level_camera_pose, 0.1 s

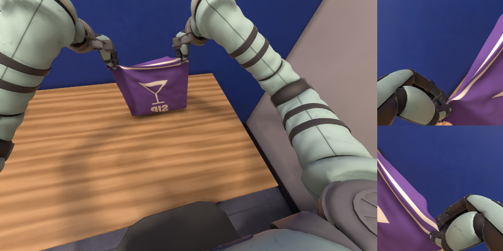R -14 230 449, -7 99 16, -43 -17 89, 0, tips 13 36 102, 18 48 105, 3 48 104. L -225 229 397, -1 99 17, 6 17 -98, 0, tips 15 -37 103, 17 -49 105, 3 -49 105. Base. Head -15 45. Camera 1340, 3 80 60, 100 -4 0
R497558362493599516457483589000t500500500i500500500m500500500 L444557349499599517506517402000t500500500i500500500m500500500 B500500500 E500500

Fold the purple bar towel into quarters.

R498563356495599511457488589000t502514494i500488496m500496498 L445562343500599512506512401000t500486494i500511496m500505497 E501500
